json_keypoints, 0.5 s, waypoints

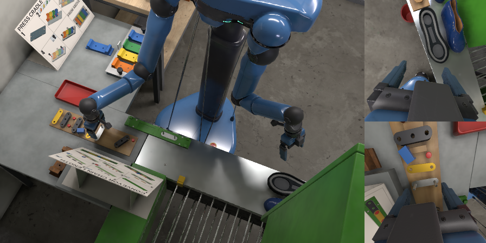R 522 -320 69, 0 0 -100, -98 -17 0, 81. L 195 511 195, 13 35 -93, 93 -36 -1, 94. Base. Camera 930 333 1589, -39 -20 -90, -51 86 4
{"right": {"points": [522.4, -320.8, 189.2, 571.8, -311.5, 69.2, 472.6, -329.0, 69.2]}, "left": {"points": [179.7, 469.1, 306.2, 248.5, 490.2, 194.5, 142.2, 531.5, 195.1]}, "base": [0.0, 0.0, 0.000]}

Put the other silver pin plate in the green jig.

{"right": {"points": [524.6, -321.0, 157.2, 573.4, -312.6, 36.8, 474.2, -330.0, 37.5]}, "left": {"points": [179.4, 469.4, 306.1, 248.1, 490.5, 194.4, 141.9, 531.8, 194.9]}, "base": [-0.1, 0.0, 0.000]}
